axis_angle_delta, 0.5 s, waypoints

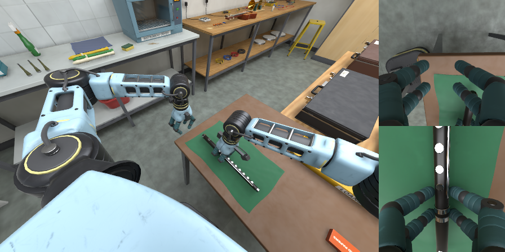R 406 59 29, 0 0 -100, -95 32 0, 18, tips 19 -17 130, 19 17 131, -19 17 131, -19 -17 131. L 403 276 81, 0 0 -100, 95 -31 0, 34, tips 19 25 131, 19 -25 131, -19 -25 131, -19 25 131. Base. Camera 116 44 556, 51 34 -79, 56 -83 0

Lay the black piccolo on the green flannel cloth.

right position: -0.2 0.2 -1.0; rotation: -0.76 -0.17 0.63 0.1; gripper: 3.2; thumb: 0.0 -0.8 0.0; index: 0.0 0.8 0.0; middle: 0.0 0.8 0.0; ring: 0.0 -0.8 0.0
left position: 0.0 0.0 0.0; gripper: 3.4; thumb: 0.0 0.0 -0.1; index: 0.0 -0.1 -0.1; middle: 0.0 -0.1 -0.1; ring: 0.0 0.0 0.0
base: 0.0 0.0 0.0
